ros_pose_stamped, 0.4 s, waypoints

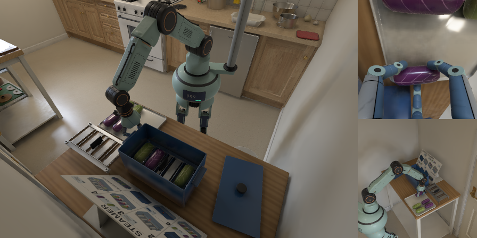R 463 -248 31, -7 16 -98, -64 75 17, 49, tips 0 -32 146, 27 16 146, -30 17 146. Base. Camera 1013 41 750, -68 -10 -72, -15 99 0
pose: {position: {x: 0.4628, y: -0.2476, z: 0.0307}, orientation: {x: 0.342, y: -0.936, z: -0.087, w: 0.007}}
gripper: {position: 0.0495}
thumb: {thumb_x: 0.0000, thumb_y: -0.0323, thumb_z: 0.1463}
index: {index_x: 0.0274, index_y: 0.0158, index_z: 0.1458}
middle: {middle_x: -0.0299, middle_y: 0.0167, middle_z: 0.1464}
base: {forward: 0.0000, left: 0.0000, turn_left: 0.000}

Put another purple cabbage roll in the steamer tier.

pose: {position: {x: 0.4665, y: -0.2441, z: 0.1059}, orientation: {x: 0.342, y: -0.937, z: -0.078, w: 0.002}}
gripper: {position: 0.0336}
thumb: {thumb_x: 0.0000, thumb_y: -0.0299, thumb_z: 0.1458}
index: {index_x: 0.0235, index_y: 0.0137, index_z: 0.1449}
middle: {middle_x: -0.0241, middle_y: 0.0130, middle_z: 0.1446}
base: {forward: -0.0002, left: 0.0000, turn_left: 0.000}
